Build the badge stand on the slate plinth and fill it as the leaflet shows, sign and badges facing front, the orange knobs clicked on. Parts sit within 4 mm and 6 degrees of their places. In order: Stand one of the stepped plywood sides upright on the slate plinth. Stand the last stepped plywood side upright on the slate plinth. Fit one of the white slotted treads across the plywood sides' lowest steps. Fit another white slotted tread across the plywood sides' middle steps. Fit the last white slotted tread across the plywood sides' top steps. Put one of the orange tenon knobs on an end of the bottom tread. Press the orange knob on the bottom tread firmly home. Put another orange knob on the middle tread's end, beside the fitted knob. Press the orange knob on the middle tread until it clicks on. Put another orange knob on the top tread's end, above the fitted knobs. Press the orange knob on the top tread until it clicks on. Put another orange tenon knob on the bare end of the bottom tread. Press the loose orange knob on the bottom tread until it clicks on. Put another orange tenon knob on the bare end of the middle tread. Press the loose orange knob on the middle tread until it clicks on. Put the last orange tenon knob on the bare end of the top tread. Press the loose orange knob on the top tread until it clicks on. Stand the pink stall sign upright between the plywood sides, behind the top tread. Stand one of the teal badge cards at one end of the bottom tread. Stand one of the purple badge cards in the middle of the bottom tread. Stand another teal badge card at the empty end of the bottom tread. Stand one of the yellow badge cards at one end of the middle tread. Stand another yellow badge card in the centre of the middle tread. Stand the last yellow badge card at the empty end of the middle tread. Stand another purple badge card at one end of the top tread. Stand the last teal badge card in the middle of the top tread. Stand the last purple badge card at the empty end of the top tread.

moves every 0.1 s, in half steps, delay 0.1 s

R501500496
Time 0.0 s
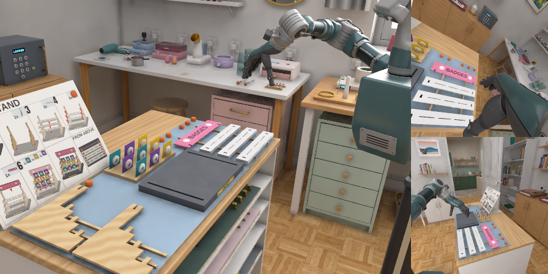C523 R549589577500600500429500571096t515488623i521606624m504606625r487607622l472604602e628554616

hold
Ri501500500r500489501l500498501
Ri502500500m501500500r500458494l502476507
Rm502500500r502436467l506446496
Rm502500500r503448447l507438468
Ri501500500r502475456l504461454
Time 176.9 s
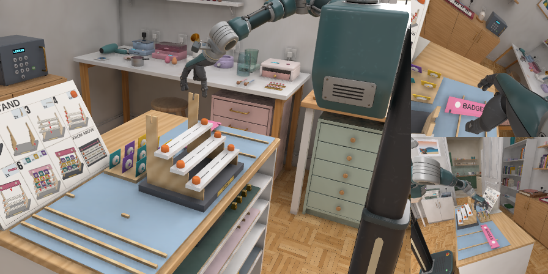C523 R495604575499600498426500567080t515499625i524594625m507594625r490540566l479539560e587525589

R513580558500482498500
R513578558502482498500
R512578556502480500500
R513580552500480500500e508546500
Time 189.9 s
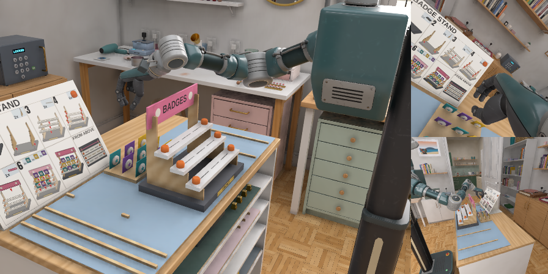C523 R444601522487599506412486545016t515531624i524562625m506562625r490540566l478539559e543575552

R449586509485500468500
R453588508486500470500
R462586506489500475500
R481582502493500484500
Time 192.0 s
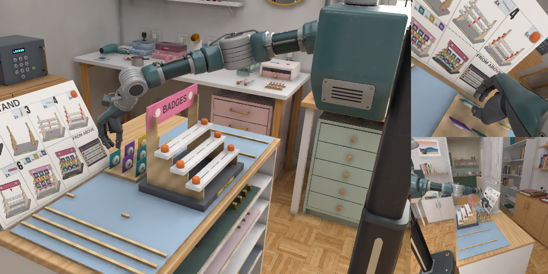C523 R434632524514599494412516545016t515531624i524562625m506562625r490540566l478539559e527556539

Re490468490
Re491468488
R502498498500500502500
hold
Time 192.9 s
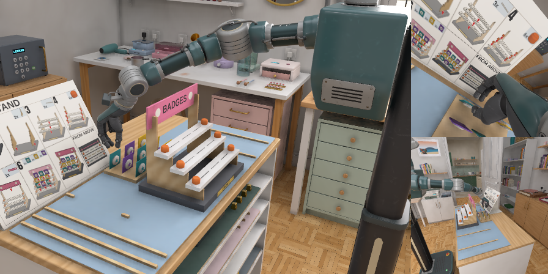C523 R434631524513599493412515545016t515531624i524562625m506562625r490540566l478539559e525550538

R507522497e505528495
R507528497e504536491
R507526497e504532491
R505514495e504522493
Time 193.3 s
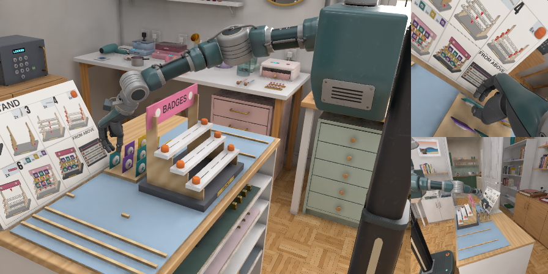C523 R435637524514599493412515545016t515531624i524562625m506562625r490540566l478539559e526555537

R505506497
R502500498
hold
Rt500502500i500497500m500497500
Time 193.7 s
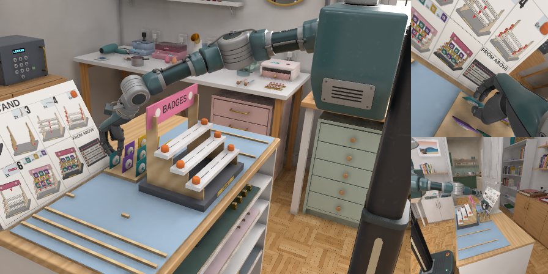C523 R435638523513599493412515545016t515531624i524562625m506562625r490540566l478539559e526557537

Rt500504500i500495500m500495500
Rt500504500m500495500
Rt500504500i500495500m500495500
Rt500504500i500495500m500495500
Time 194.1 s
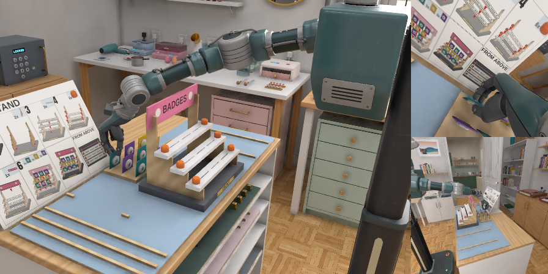C523 R435638523513599493412515545006t515535624i524557625m506557625r490540566l478539559e526557537

Ri500495500m500495500
Rt500504500i500495500m500498500
Rt500504500i500499499m500500499
Rt500503499i499498499m500497498
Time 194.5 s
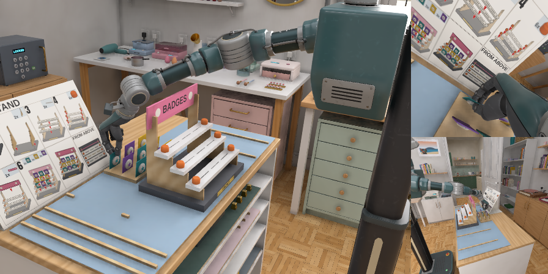C523 R435638523513599493412515545001t515538625i525553626m506554626r490540566l478539559e526557537

Rt500507497i498495498m500494497r500501498l501501499
Rt501512495i498492497m499491496r500500497l501501497
Ri498492497r500500497
Rt501513495m499493497r500500497l501500497
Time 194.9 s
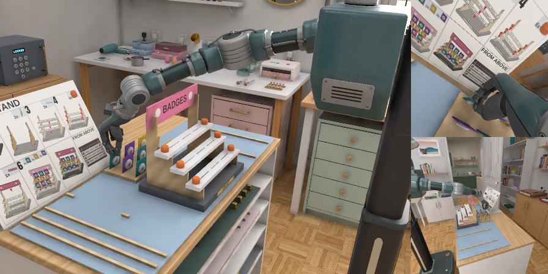C523 R435638523513599493412515545000t515539624i524552625m506553625r490540564l479540557e526557537

Rr500500497l500500498
Rr500500497l500500498
Rr500500497l500500498
hold
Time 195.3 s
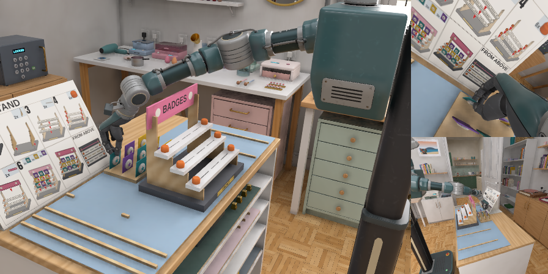C523 R435638523513599493412515545000t515539624i524552625m506553625r490540560l479540554e526557537

Rr500501497l500501498
R502488498
R502476498
R500454498r499501499l500501499
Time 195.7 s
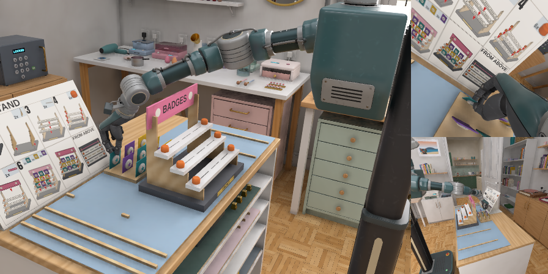C523 R435636523513599493412515545000t515539624i524552625m506553625r490541557l479541552e526555538

R502436498
R510416492502500502500
R524406485t501511496r500501499l500501499e512440544
R536402477503498503500e516434545
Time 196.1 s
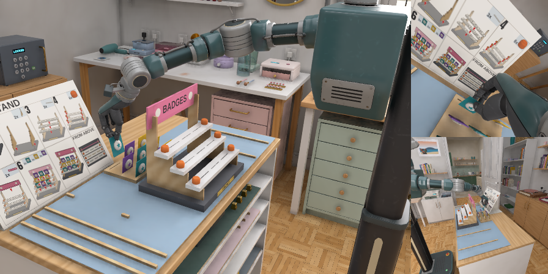C523 R437619522512599494412513545000t515540623i524552625m506552625r490542557l478542552e528545546

R545404473503498505500e519438543
R548406472503500505500e520440537
R548406472503500505500e520442529
R548406472503500505500e519438523
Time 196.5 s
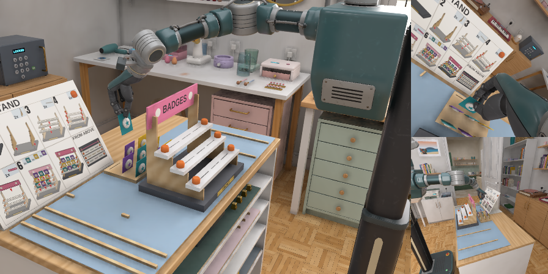C523 R446598517507600497411508545000t515540623i524552625m506552625r490542556l478542551e533531555

R551408473503500503500
R551406473505500505500
R556410470505500505500
R561416465505500505500
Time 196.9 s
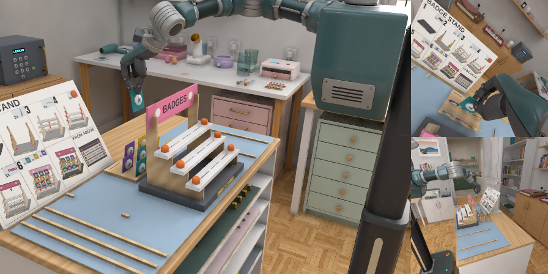C523 R458579512503600501411502545000t515540623i524552625m506552625r490542556l478542551e538519559

R566426464505500503500e521450507
R569446460505500503500e516458502
R568470462505500503500e514466501
R566502462505498503500
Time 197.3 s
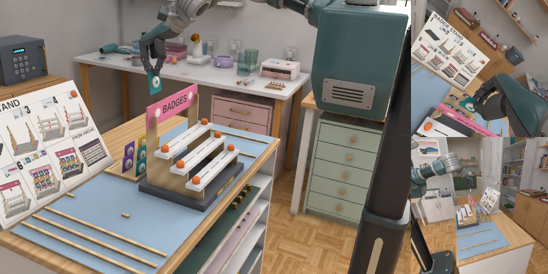C523 R472567505499600505411497545000t515540623i524552625m506552625r490542556l478542551e542509561

R566528464505498503500
R566554462508500502500
R566572462508500502500
R564582463508500502500e470532479
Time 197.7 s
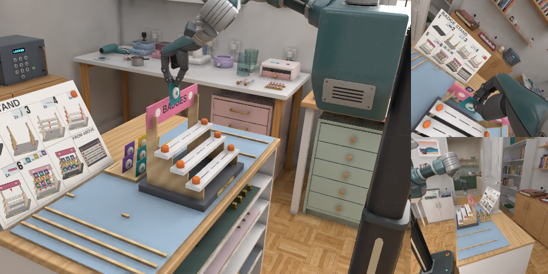C523 R486577498496599510411492544000t515540623i524552625m506552625r490542556l478542551e539512558

R561586467507500504500e466536472
R559586468507500504500e463546467
R559588468508500502500e460554460
R554590469508500502500e461560456
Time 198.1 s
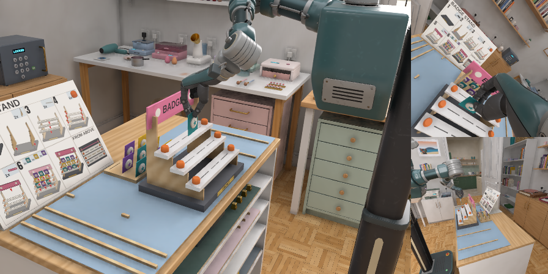C523 R499596492493599515411487544000t515540623i524552625m506552625r490542556l478542551e531522551

R545592473506500501500e467566457
R531584482504500501500e477562466
R516572491e486550478
R509552496
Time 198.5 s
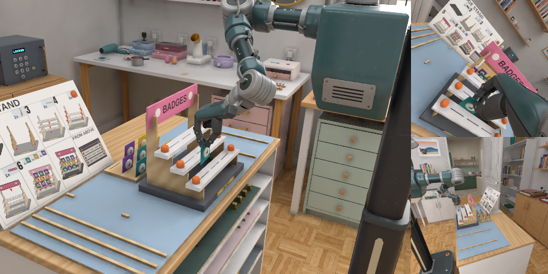C523 R506614489492598518411485543000t515540623i524552625m506552625r490542556l478542551e525535543

R505530497
R500512498
hold
hold
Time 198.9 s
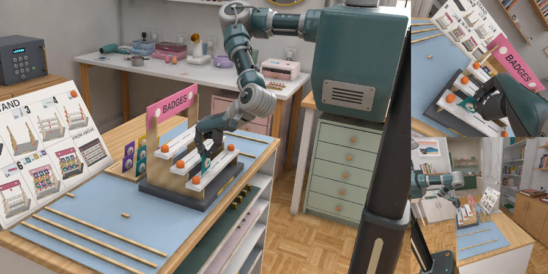C523 R506618488492598518411485543000t515540623i524552625m506552625r490542556l478542551e525538542

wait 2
R502502498502498502500
R502504498
R504508499503498505500
R502508498503498505500
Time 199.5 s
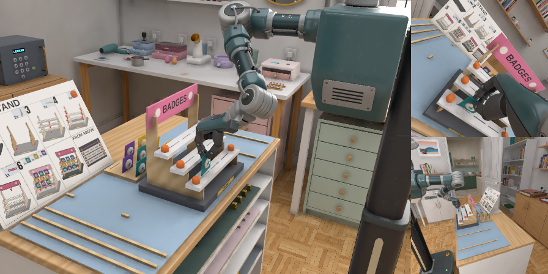C523 R507619489490598519411483542000t515540623i524552625m506552625r490542556l478542551e525539541

R500508498
R498508498502498500500
R501508496
R501506494500500502500
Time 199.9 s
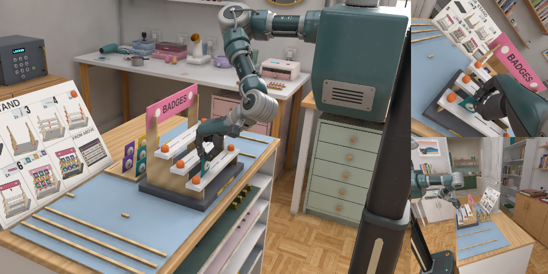C523 R506621489489597520411481541000t515540623i524552625m506552625r490542556l478542551e525540541

R499504494495500503500
R501504496493500503500
R502504500491500504500
R504504501491500504500e515518526
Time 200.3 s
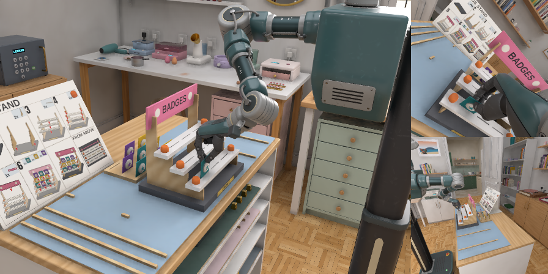C523 R506622488486598515411481542000t515540623i524552625m506552625r490542556l478542551e525541542

R505504503493500505500e518524531
R505504505493500503500e518520529
R503506505494500501500e518518529
R502506502494500501500e517518524
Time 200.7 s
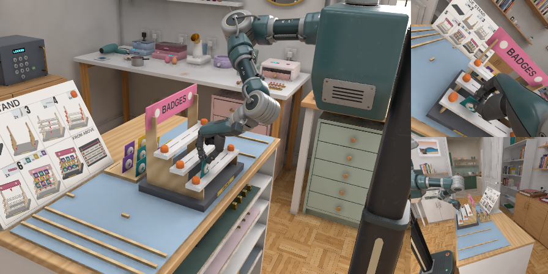C523 R507623489485598510411482543000t515540623i524552625m506552625r490542556l478542551e529546548

R502504502496500499500e516518520
Re512514517
R500502498
hold
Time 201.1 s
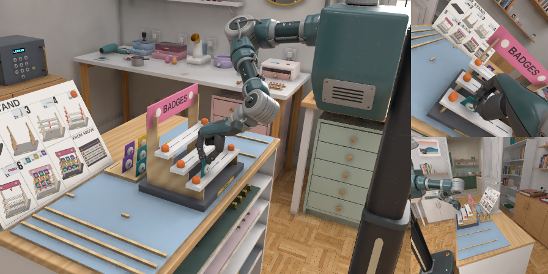C523 R507624490485599508411483543000t515540623i524552625m506552625r490542556l478542551e532549551

hold
R500500498
hold
hold
hold
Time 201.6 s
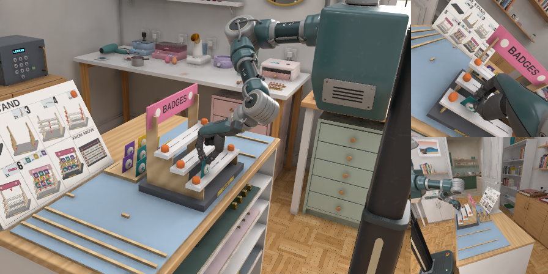C523 R507624490485599508411483543000t515540623i524552625m506552625r490543556l478542551e531549551

Ri498492497r500501499
hold
Rt501506498i499496498m500496498
Rt500501500i500499500m500499500r500499500
Rt500499500i500501500m500501500
Rt500499500i500502500m500502500
Rt500498500i500502500m500502500
R501500496t500498500i500503500m500503500
Rt500495500i500506500m500506500r500499502l500499501
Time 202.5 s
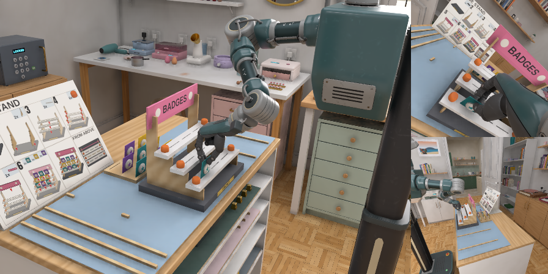C523 R507624490485599508411483543002t515538624i524555626m506555626r490542556l478542551e531549551

Rr500499506l501497503
Rr500499505l501498506
Rt500499501l500499504
R503496497r500501504l500500502
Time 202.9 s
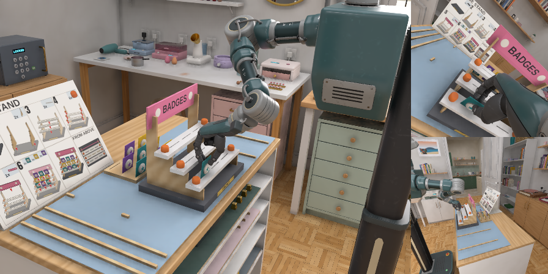C523 R507624490485599508411483543012t515533624i524560625m506560625r490541561l479540555e531549551

R505488497l500500502
R505472495
R505454495r500500502
R498440500500500498500t500498500i500502500m500502500l500500502
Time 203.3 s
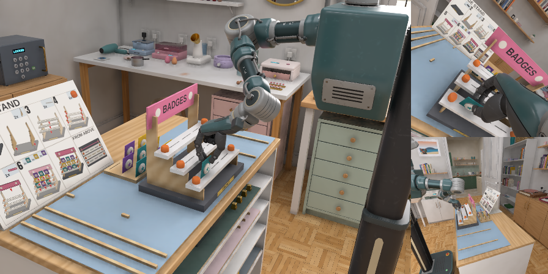C523 R507620489485599508411483543012t515533625i524560625m506560626r490542564l478540557e531546552

R483428512499500496500r500499501e513444525
R466420525497500495500e524428540
R455416535495500493500r500499501l501499501
R450416538495500493500
